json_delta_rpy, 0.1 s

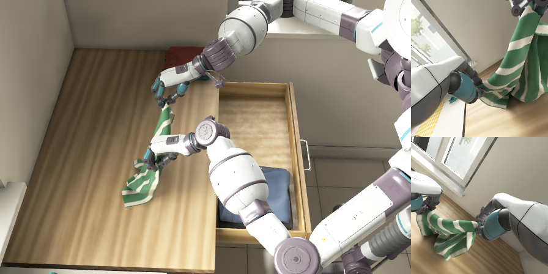R 800 -170 445, 33 0 -94, 93 14 33, 0, tips 22 53 151, 33 68 154, 5 65 152. L 822 18 343, 31 0 -95, -95 6 -31, 0, tips 24 -51 152, 30 -69 155, 6 -63 152. Base. Camera 682 1061 1618, -1 -67 -74, -100 1 1

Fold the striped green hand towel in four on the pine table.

{"right": {"position": {"x": -10.0, "y": -0.1, "z": -8.4}, "rotation": {"roll": -0.1, "pitch": 0.6, "yaw": 0.0}}, "left": {"position": {"x": -8.4, "y": 0.4, "z": -7.6}, "rotation": {"roll": -0.1, "pitch": 0.5, "yaw": 0.0}}}
